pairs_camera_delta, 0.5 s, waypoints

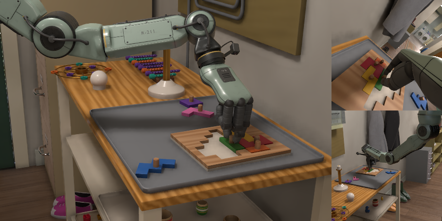R 156 54 1127, -1 94 34, 48 30 -83, 3, tips 20 39 149, 21 71 150, 8 53 87, -13 48 77. Camera 478, 1 -94 -34

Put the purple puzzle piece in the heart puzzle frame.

position x=+0 y=-12 z=-3 grip=+7 thumb thumb_x=+0 thumb_y=-3 thumb_z=+0 index index_x=-1 index_y=+6 index_z=+0 middle middle_x=+0 middle_y=+0 middle_z=+2 ring ring_x=+0 ring_y=+0 ring_z=+2
